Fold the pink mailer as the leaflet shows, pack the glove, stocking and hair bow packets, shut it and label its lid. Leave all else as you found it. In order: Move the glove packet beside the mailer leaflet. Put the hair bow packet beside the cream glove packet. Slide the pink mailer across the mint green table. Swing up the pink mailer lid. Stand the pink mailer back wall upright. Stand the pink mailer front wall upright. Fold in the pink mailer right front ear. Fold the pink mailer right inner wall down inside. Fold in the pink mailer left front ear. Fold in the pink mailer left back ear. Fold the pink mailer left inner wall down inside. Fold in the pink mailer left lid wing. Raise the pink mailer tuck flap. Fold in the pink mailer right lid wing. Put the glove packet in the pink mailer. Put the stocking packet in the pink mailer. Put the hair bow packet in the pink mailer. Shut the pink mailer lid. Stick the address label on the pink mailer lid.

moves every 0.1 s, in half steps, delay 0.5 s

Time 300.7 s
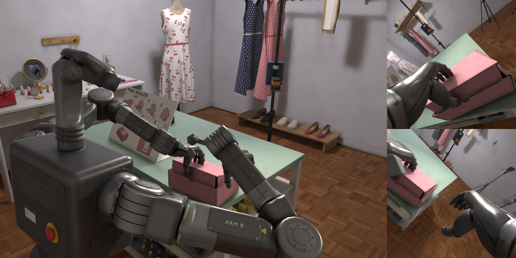C522 R535631470509599515551483584063t515507624i522586625m504586625r487586622l472589609e554619380 L504652522515597519440524424066t515494625i521414626m505412625r487415622l473414610e417591535

hold
L498500498496500502500
hold
hold
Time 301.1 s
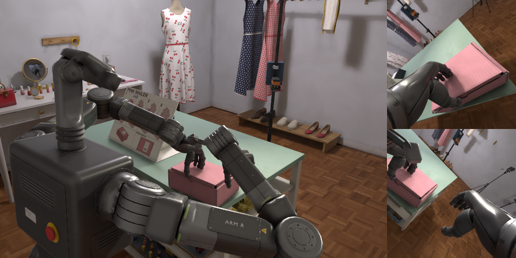C522 R536631470509599515551483584063t515507624i522586625m504586625r487586622l472589609e554619380 L504654522500600500438500422066t515494625i521414626m505412625r487414622l473413610e417590535

R496496504502502498500 L496474502502500498500i500502499
R494494508502504498500 L492450504506500496500
R492494514 L472438510508500494500i500498500m500499500r500497500l500499500
R492494514500504500500 L448446512510500492500t500501500l500498499e446470512
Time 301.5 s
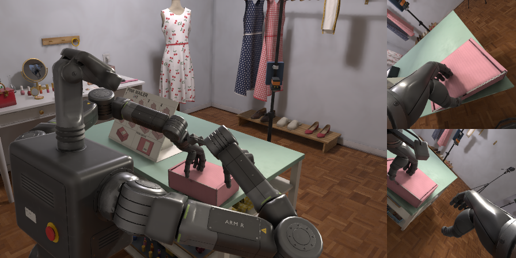C522 R535631471509599515551483584063t515507624i522586625m504586625r487586622l472589609e554619380 L504654522495600493438491422065t515493625i521412626m505413625r487414622l473413610e418591535

R492494514502506498500 L428454520512500490500l500497499e422468516
R490492512502506498500 L416458522512500490500m499499500
R490492510502504498500 L410460522512500492500
R492494510500504500500 L410460520512500492500
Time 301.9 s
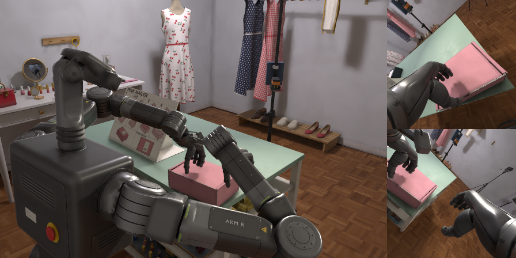C522 R535630472510598515552482583063t515507624i522586625m504586625r487586622l472589609e555620381 L503648522496600496438494422064t515493625i521414625m505413625r487414622l473413610e417589535

R492494510502504500500 L410460520512500490500
R492494512502504498500 L410460522512500490500
R492494512502506498500 L410462522510500492500e388500490
R492494510 L416464520510500492500e396504484
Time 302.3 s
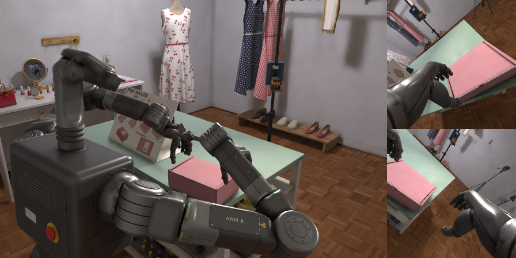C522 R534629474511598516555481581063t515507624i522586625m504586625r487586622l472589609e555620386 L489640526503600504438505422067t515494625i521412625m504412625r487411622l473411609e402583538

R496496506 L446476510e432504488
L478488502504500498500e474500494
hold
hold
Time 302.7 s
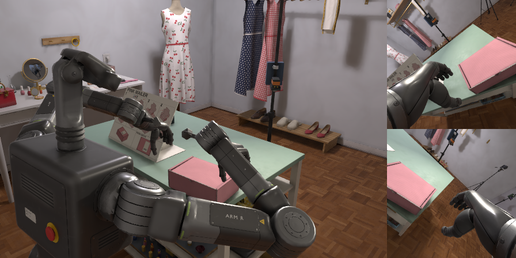C522 R533628477512598517557480580063t515507624i522586625m504586625r487586622l472589609e555621391 L471632531510599512439516423067t515494625i521412625m504412625r487411622l473411609e381582539

hold
hold
hold
hold
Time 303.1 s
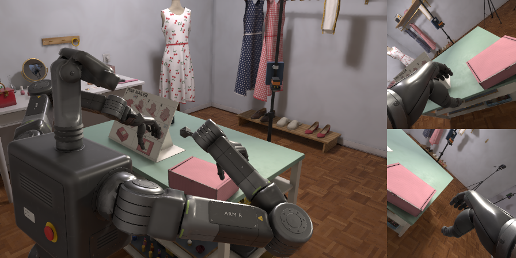C522 R532628478512598517558479579063t515507624i522586625m504586625r487586622l472589609e555621394 L462628533514598516439521424067t515494625i521412625m504412625r487411622l473411609e366583536

hold
L502498498
hold
hold
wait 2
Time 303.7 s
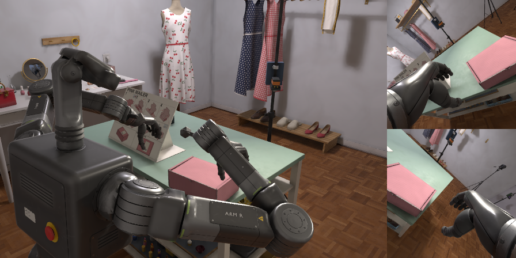C522 R532628478512598517558479579063t515507624i522586625m504586625r487586622l472589609e555621394 L462628534513598517439521423067t515494625i521412625m504412625r487411622l473411609e367582536

B500502500
B500505499
B500509498
B500513497
B500517496
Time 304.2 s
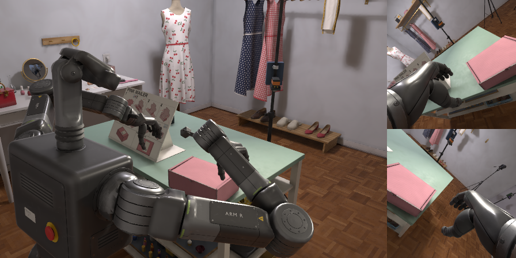C522 R532628478512598517558479579063t515507624i522586625m504586625r487586622l472589609e555621394 L462628534513598517439521423067t515494625i521412625m504412625r487411622l473411609e367582536

B500520495
B501523495
B501527494
B500530493
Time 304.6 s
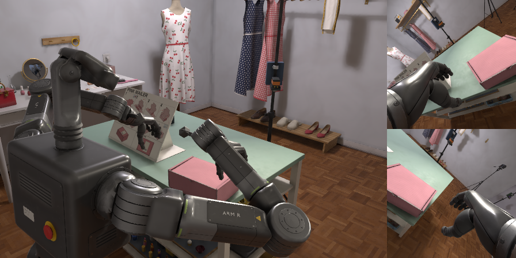C522 R531628479512598517558479578063t515507624i522586625m504586625r487586622l472589609e553621394 L461628535513598517439521424067t515494625i521412625m504412625r487411622l473411609e366582538

B500534492
B501537492
B501540491
B501543490
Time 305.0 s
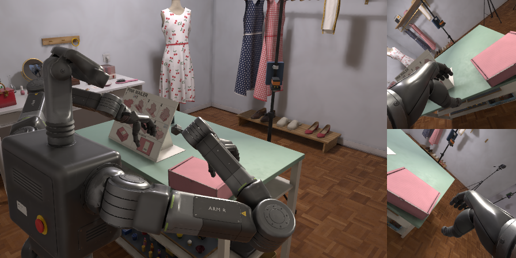C522 R524628484512598517560479578063t515507624i522586625m504586625r487586622l472589609e546621398 L456628540513598516438521425067t515494625i521412625m504412625r487411622l473411609e361582544

B501545489
B501549489
B501551488
B501554487
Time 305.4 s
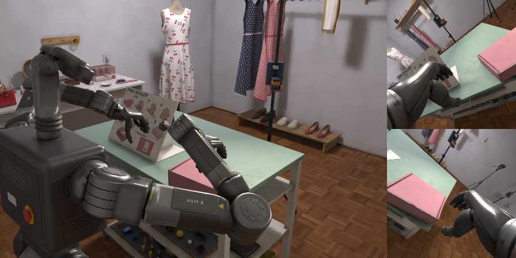C522 R514628491513598516561479576063t515507624i522586625m504586625r487586622l472589609e534621405 L447628549514598516436521426067t515494625i521412625m504412625r487411622l473411609e353582555

B501556487
B501559487
B501561486
B501562486
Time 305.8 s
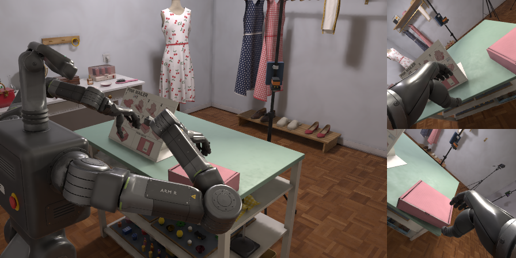C522 R501628501513598516564479574063t515507624i522586625m504586625r487586622l472589609e519621414 L435628562514598516434521428067t515494625i521412625m504412625r487411622l473411609e342582570

B501564486
B502566485
B502567484
B502569484
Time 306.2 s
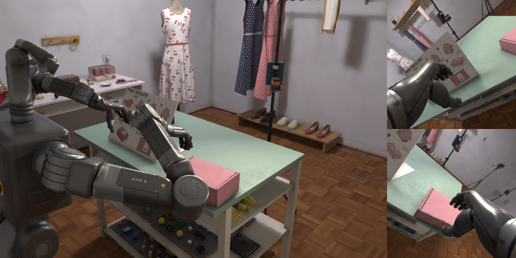C522 R485628514514598515567479571063t515507624i522586625m504586625r487586622l472589609e500621426 L422628577515598515431521431067t515494625i521412625m504412625r487411622l473411609e329582589

B501570484
B501571483
B502570484
B502572484
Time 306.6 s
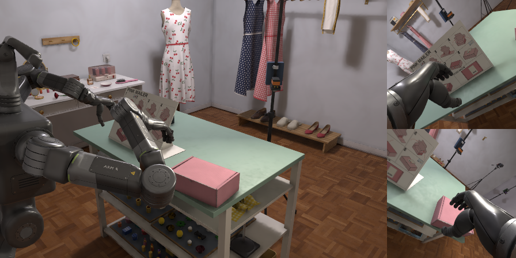C522 R467628530515598515570479568063t515507624i522586625m504586625r487586622l472589609e478621441 L407628595516598514428521434067t515494625i521412625m504412625r487411622l473411609e315582611

B502572484
B502573483
B501572483
B501572483
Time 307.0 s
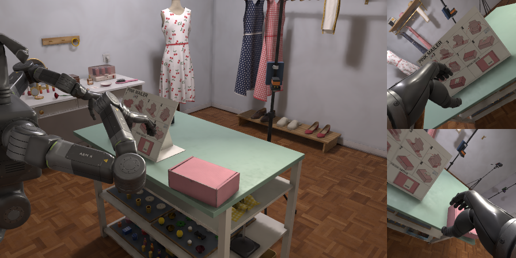C522 R449628547515598514573479565063t515507624i522586625m504586625r487586622l472589609e456621458 L392628616516598513424521438067t515494625i521412625m504412625r487411622l473411609e302582636

B502572483
B502571484
B502571484
B502570484
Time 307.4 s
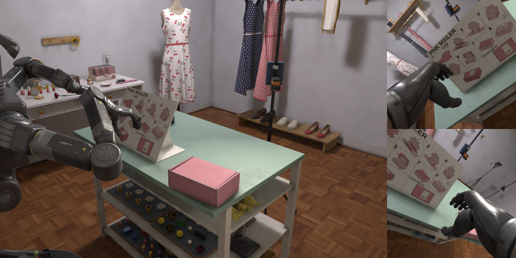C522 R431628567516598513577479561063t515507624i522586625m504586625r487586622l472589609e434621477 L378628638517598513421521442067t515494625i521412625m504412625r487411622l473411609e289582663

B501568484
B501567485
B501565485
B502564485
